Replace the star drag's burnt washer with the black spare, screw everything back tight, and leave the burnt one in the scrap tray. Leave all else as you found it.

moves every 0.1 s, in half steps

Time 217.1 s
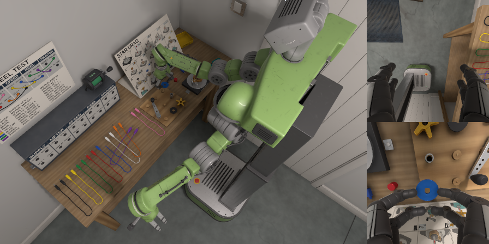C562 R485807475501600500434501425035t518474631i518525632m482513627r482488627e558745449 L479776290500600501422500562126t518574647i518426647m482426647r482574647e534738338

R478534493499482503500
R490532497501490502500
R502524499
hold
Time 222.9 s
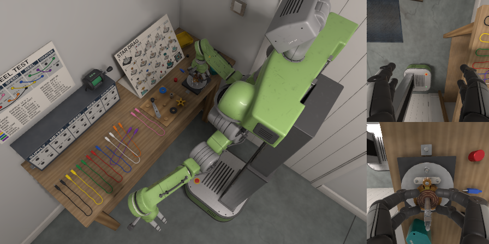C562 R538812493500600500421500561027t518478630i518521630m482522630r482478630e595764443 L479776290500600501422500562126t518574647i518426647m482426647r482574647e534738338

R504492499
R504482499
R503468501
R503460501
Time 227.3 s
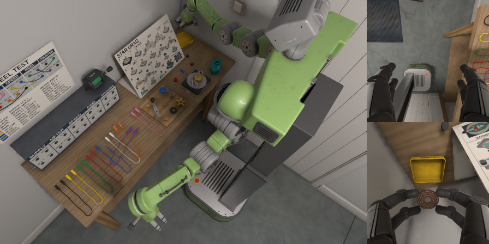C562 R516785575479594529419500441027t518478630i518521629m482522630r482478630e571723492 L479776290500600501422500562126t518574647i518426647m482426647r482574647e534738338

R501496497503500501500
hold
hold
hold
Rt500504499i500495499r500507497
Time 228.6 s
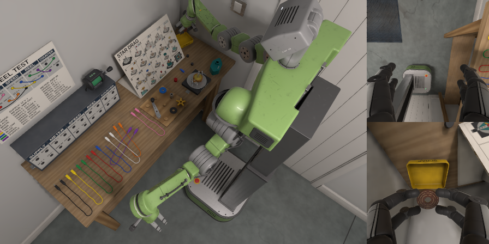C562 R516796575479593529419500441027t518478630i518521630m482522630r482478630e571732492 L479787290500600501422500562126t518574647i518426647m482426647r482574647e534748338

R501528497e499528503 L501528497e498530501
R501528497e499528503 L502528499e498530501
R504528499e499528503 L502530499e498532501
R504528499e499526503 L502530499e498530501
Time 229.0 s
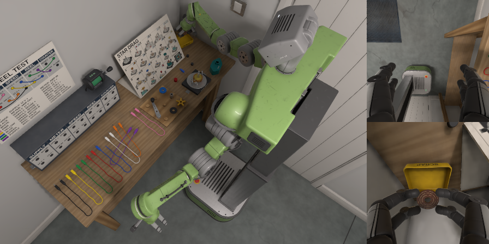C562 R516803575479593529419500441027t518478630i518521630m482522630r482478630e571738492 L479794290500600501422500562126t518574647i518426647m482426647r482574647e534755338

R502526499e501524502 L501528497e498528501
R501526497e499526503 L502526499e498528501
R501526497e499528503 L502528499e498528501
R501528497e499528503 L502528499e498530501
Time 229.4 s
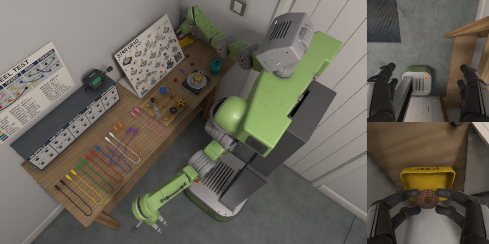C562 R516809575479593529419500441027t518478630i518521630m482522630r482478630e571744492 L479800290500600501422500562126t518574647i518426647m482426647r482574647e534761338

R502526499e499528503 L502528499e498530501
R502520499e499528503 L502522499e498526501
R504508499e501520502 Le498514501
hold
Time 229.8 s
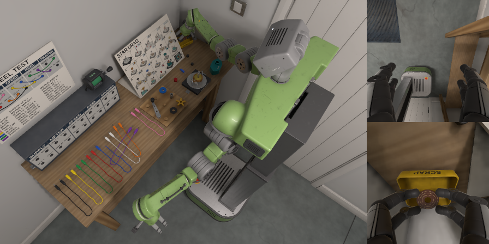C562 R516812575479593529419500441027t518478630i518521630m482522630r482478630e571750492 L479803290500600500422500562126t518574647i518426647m482426647r482574647e534766338

Re499498503 Le498500501
hold
hold
R501512497
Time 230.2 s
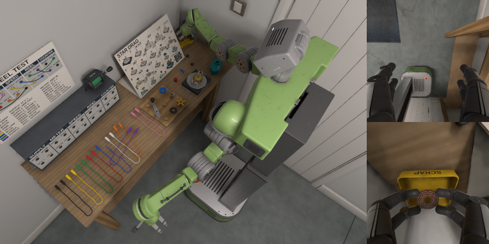C562 R516813575479593529419500441027t518478630i518521630m482522630r482478630e571750492 L479803290500600501422500562126t518574647i518426647m482426647r482574647e534766338

R500524496
R500530496
R499524498
R502520499
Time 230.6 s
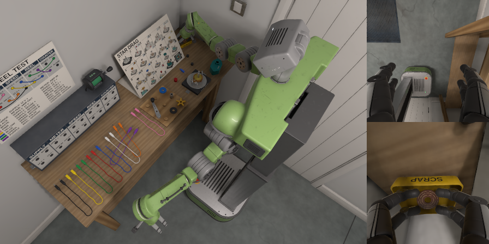C562 R515819575479593529419500441027t518478630i518521630m482522630r482478630e570750492 L479803290500600501422500562126t518574647i518426647m482426647r482574647e534766338

R502514499t500503498m500495498r500505498
R503508497t500501499i500498499m500498499r500502499
R503502497t500499500i500501500m500501500r500499500
Rt500498500i500502500m500502500
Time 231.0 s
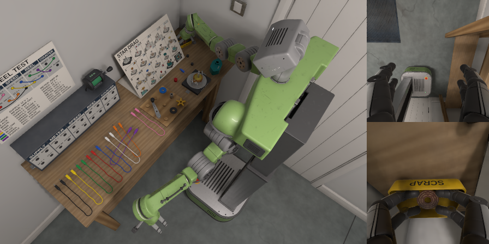C562 R516820575479593529419500441027t519478630i518522630m482522630r482478630e570750492 L479803290500600501422500562126t518574647i518426647m482426647r482574647e534766338

R502498499t500498500r500498500
Rt500498500i500502500
Rm500501500
Ri500501500
hold
hold
Ri500501500
Rt500500501r500500501
R501498497i500502501
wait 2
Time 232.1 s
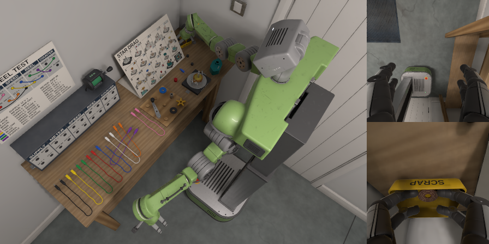C562 R515820575479593529419500441032t519476631i518524631m482524630r482476631e570749492 L479804290500600501422500562126t518574647i518426647m482426647r482574647e534766338

hold
R503494497i500501500 L502496499
R503482497e499486503 L502482499e498482501
R501464497e499462503 L502466499e501464502
R502448499i500499500e499444503 L501452497e501450502
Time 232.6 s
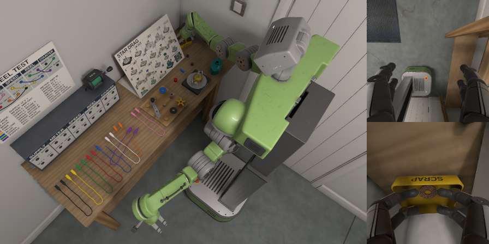C562 R515818575479593529419500441033t519476631i518525631m482524630r482476631e570746492 L479801290500600500422500562126t518574647i518426647m482426647r482574647e534762338

R503444497e501446502 L502446499e498446501
R503444497e501450502 L502444499e498448501
R502448499e499450503 L502448499e498452501
R502460499e499450503 L502460499e500460500
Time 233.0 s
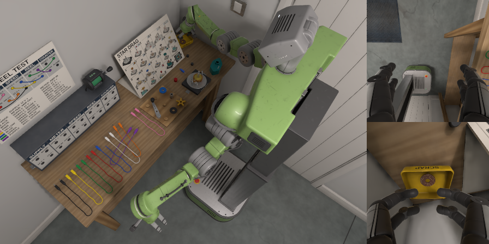C562 R515806575479593529419500441033t519476631i518524631m482524630r482476631e570736492 L479790290500600500421500562126t518574647i518426647m482426647r482574647e534751338

R501476497e499464503 L502476499e501474502
R503490497
hold
hold
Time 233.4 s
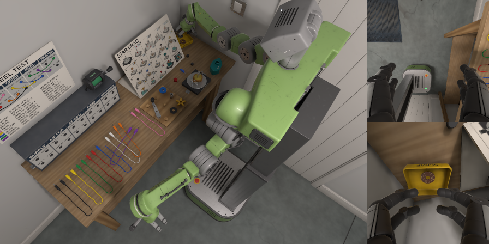C562 R515802575479593529419500441033t519476631i518524631m482524630r482476631e570732492 L479786290500600501422500562126t518574647i518426647m482426647r482574647e534748338

hold
hold
R510492492500496500500t500498500i500502500m500502501r500498500
R518486485499494498500
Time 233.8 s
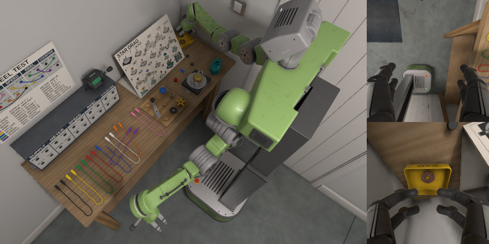C562 R516802574479593529420500440034t519475631i518525631m482525630r482475631e571733491 L479786290500600501422500562126t518574647i518426647m482426647r482574647e534748338

R528482472500490496500
R532478460500488494500m500501500
R539478443500482494500
R543474433501478491500
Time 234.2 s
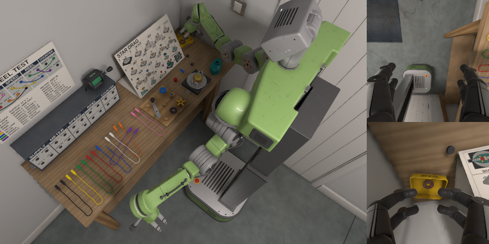C562 R522798566479594528425503433036t519474631i518526631m482526631r482474631e576745484 L479785290500600500422500562126t518574647i518426647m482426647r482574647e534748338

R546478417500472487500
R544478405499468485500
R540482394499464485500
R533482388498462484500
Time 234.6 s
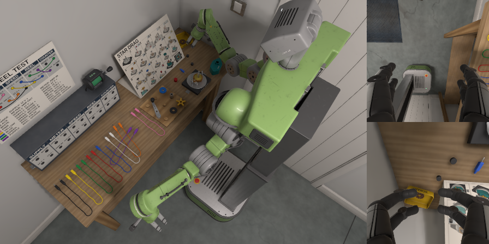C562 R532793544482595524445511417037t519473631i518526631m482526631r482474631e584756470 L479786290500600500422500562126t518574647i518426647m482426647r482574647e534748338

R523486378498458484500
R513488369496456484500
R505492364496456484500
R498494362496454482500
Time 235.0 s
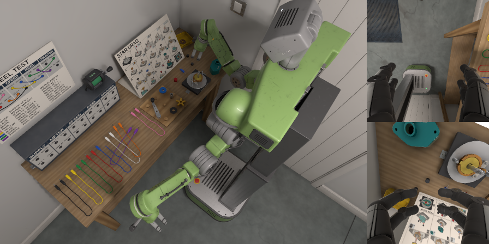C562 R535790520485597520471515406037t519473631i518526631m482526631r482474631e590761454 L479786290500600500422500562126t518574647i518426647m482426647r482574647e534748338

R492498362494452483500
R486502364494452485500
R480506366495454487500
R475510369493454488500
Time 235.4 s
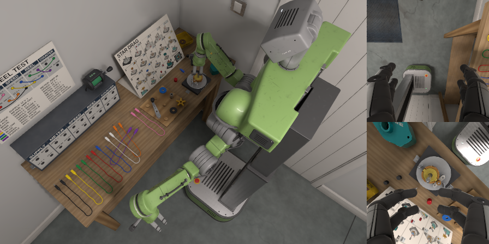C562 R532791492490599514505514401037t519473631i518526631m482526631r482474631e595761442 L479786290500600501422500562126t518574647i518426647m482426647r482574647e534748338

R471514376491452488500
R468520384492454490500
R462524391495456491500
R455528395493458492500
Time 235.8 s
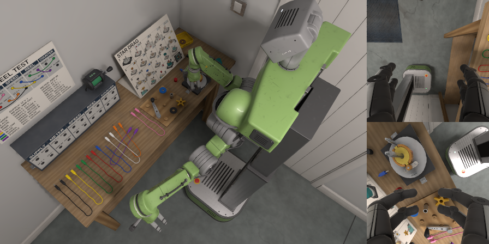C562 R524795464495600507541509409037t519473631i518526631m482526631r482474631e595760436 L479786290500600501422500562126t518574647i518426647m482426647r482574647e534748338

R447530402493460494500
R444532412493464494500
R444532423494470496500
R446532435495476498500
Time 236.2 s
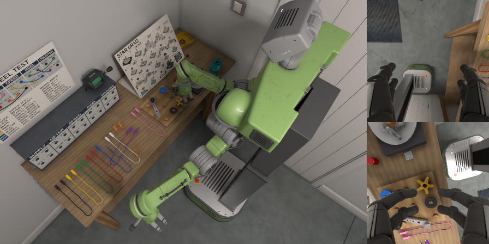C562 R512802446499600503562503421037t519473631i518526631m482526631r482474631e587761434 L479786290500600501422500562126t518574647i518426647m482426647r482574647e534748338

R451532448496480500500
R457534458496482500500
R467538469496486501500
R477540479496490501500
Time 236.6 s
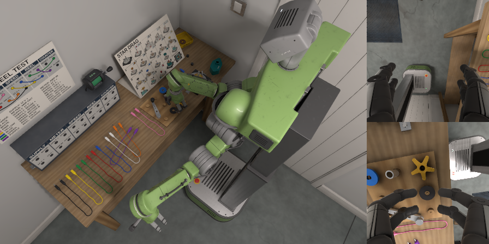C562 R504809438500600500570500429037t519473631i518526631m482526631r482474631e580762432 L479786290500600501422500562126t518574647i518426647m482426647r482574647e534748338

R488536490498494501500
R496530495
R500516500
R502504499
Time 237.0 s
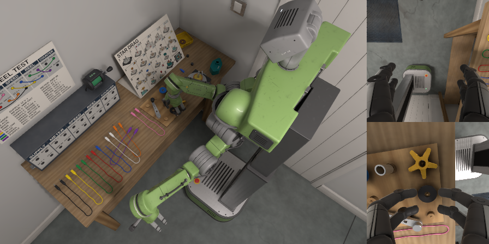C562 R502814437500600500572500430037t519473631i518526631m482526631r482474631e579763432 L479786290500600501422500562126t518574647i518426647m482426647r482574647e534748338

hold
hold
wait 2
R501498502
R501500504
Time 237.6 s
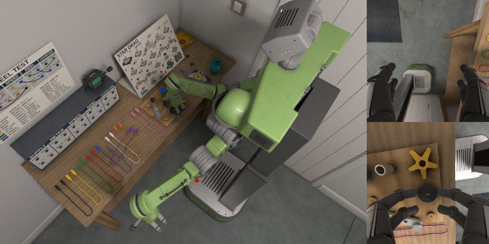C562 R502815437500600500572500430037t519473631i518526631m482526631r482474631e579763432 L479786290500600501422500562126t518574647i518426647m482426647r482574647e534748338

hold
hold
hold
R502510499
R502522499
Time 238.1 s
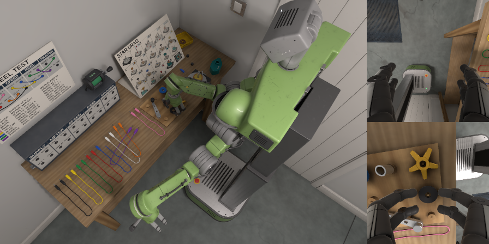C562 R502815438500600500572500430037t519473631i518526631m482526631r482474631e579763432 L479786290500600501422500562126t518574647i518426647m482426647r482574647e534748338

R502524499
R504520500
R503510501
hold
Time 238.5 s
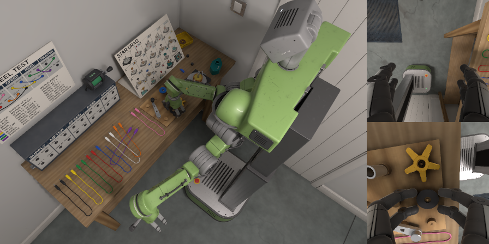C562 R502820438500600500572500430037t519473631i518526631m482526631r482474631e579764432 L479786290500600501422500562126t518574647i518426647m482426647r482574647e534748338

R502498499
hold
Rt500504500i500497500m500497500r500503500
R503500501t500509500i500491500m500491500r500509500
Rt500512500i500488500m500488500r500512500
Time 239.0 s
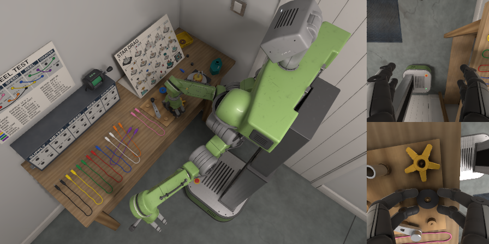C562 R502820437500600500572500430030t519477631i518524631m482523631r482477631e579764432 L479786290500600501422500562126t518574647i518426647m482426647r482574647e534748338

Rt500502499i500497499m500497499r500503499
Rt500499498i500497498m500497498r500502498
Rt500499497i500497496m500496496r500503496
R502498499i500497498m500497498r500503498
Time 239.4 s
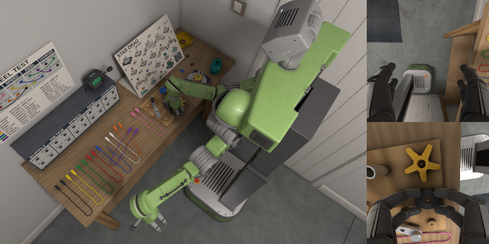C562 R502820438500600500572500430023t519480630i518520630m482520630r482479630e579764432 L479786290500600501422500562126t518574647i518426647m482426647r482574647e534748338

R502486499i500498499
R503472503m500498499
R510458509500498500500
R516450520
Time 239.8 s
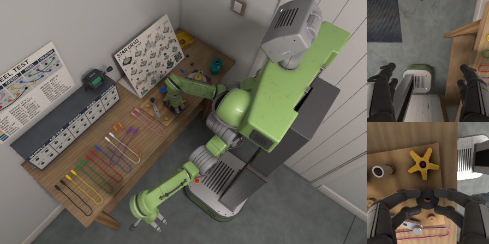C562 R503815438500600500572500431024t519479629i518519629m482519630r482479630e579763432 L479786290500600501422500562126t518574647i518426647m482426647r482574647e534748338

R527446537500498500500i500499500
R538446556500496500500
R548448572500496500500
R557452584499496498500
